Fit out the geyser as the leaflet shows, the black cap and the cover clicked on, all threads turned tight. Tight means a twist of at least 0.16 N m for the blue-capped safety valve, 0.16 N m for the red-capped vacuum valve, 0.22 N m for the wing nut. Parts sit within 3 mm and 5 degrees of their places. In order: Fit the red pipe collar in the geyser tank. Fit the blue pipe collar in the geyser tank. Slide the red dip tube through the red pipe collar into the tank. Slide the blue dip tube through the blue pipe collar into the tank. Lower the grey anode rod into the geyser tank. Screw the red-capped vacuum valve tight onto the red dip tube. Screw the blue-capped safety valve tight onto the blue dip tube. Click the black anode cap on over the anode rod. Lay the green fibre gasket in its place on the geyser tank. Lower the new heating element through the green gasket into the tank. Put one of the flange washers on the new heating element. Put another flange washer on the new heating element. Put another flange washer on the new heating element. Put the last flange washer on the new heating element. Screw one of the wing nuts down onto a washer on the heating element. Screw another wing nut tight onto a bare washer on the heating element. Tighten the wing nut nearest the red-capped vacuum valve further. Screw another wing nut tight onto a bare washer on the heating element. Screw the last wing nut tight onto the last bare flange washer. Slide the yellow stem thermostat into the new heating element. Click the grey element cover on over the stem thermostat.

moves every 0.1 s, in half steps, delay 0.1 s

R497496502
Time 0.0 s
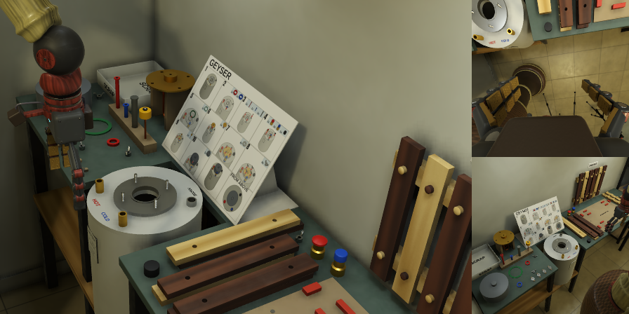C533 R432677490500600500543500410132e362533514

B502499500
B506495500
B513489500
B520484500
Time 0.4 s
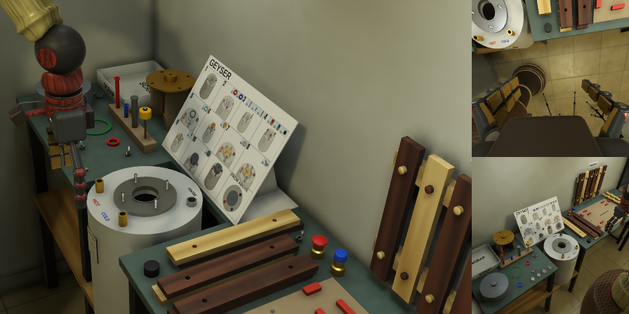C533 R435676490501600500543500410132e365533513

B526479500
B530475500
R499498498 B535471500
B538469500
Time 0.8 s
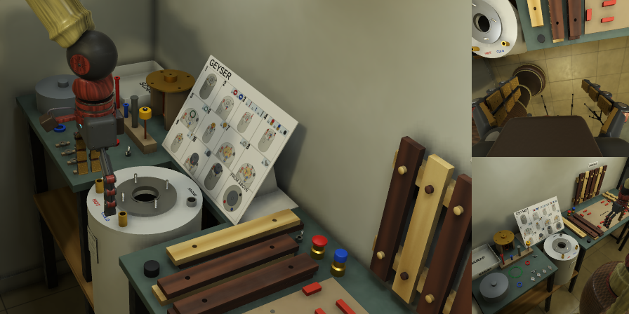C533 R451677486500600500543500410132e381534509

B540467500
R496496500 B541466500
B542466500
B540468500
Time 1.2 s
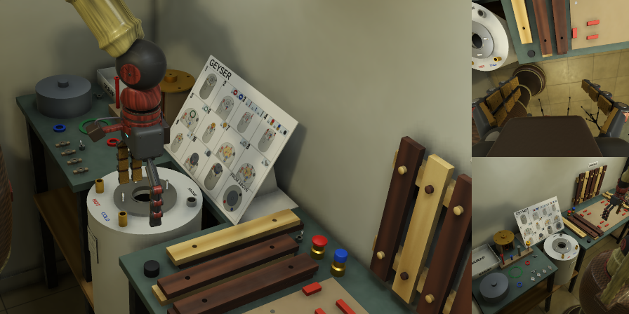C533 R470677481500600500543500410132e397534505

B538470501
B534472501
B530475500
B524480500
